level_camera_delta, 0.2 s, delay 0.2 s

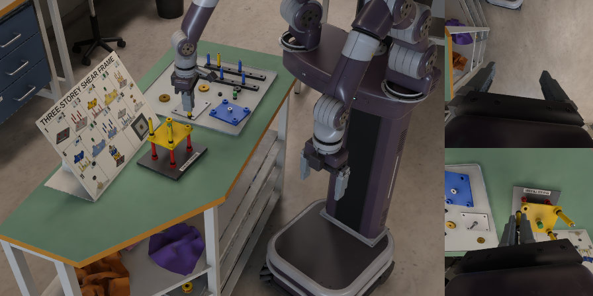R -127 1065 1461, 0 100 1, -26 1 -96, 11. L 228 997 1031, 0 100 0, 71 0 -70, 94. Base. Camera 2031, -1 65 76, 100 2 0

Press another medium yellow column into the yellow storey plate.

R492500483499500500489 L500500500500500500500 B500500500
